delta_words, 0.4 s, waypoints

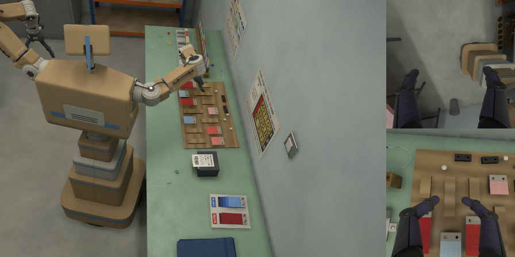R 281 1447 1453, 51 86 5, 11 0 -99, 45, tips 0 -31 146, 0 31 147. L -675 1294 1429, 0 100 0, 99 0 -16, 126, tips 0 75 146, 0 -74 147. Base. Camera 1528, 12 79 60, 99 -15 0

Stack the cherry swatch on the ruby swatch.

R left 51 down 19 away 66 tipleft 1 open 1t500500500i500500500 L left 1 B500500500
